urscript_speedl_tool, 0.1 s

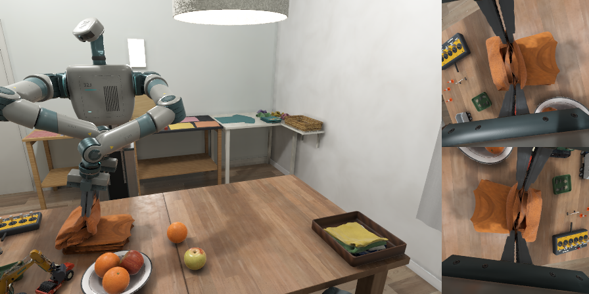R -524 551 1011, -21 97 -13, -96 -23 -18, 5. L -500 552 879, -24 97 5, 96 23 17, 4. Base. Camera 712, 0 32 95, 100 0 0

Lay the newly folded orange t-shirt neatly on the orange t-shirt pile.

speedl(in_tool([-0.010, -0.056, 0.022, -0.13, 0.01, -0.01]), a=5) # right
rq_move(247) # right
speedl(in_tool([0.000, 0.064, 0.034, 0.12, -0.02, 0.03]), a=5) # left
rq_move(255) # left
set_base([0.000, 0.000, 0.00])
